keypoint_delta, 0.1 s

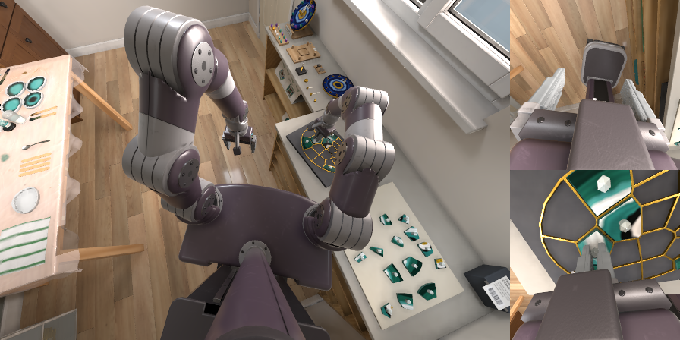R 336 790 492, 0 100 -1, 51 -1 -86, 12. L -59 625 344, 0 100 0, 99 0 -17, 94. Base. Camera 1589, 0 93 36, 100 0 0

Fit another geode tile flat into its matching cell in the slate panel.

R500501500494500509505499491 L500500500 B500500500
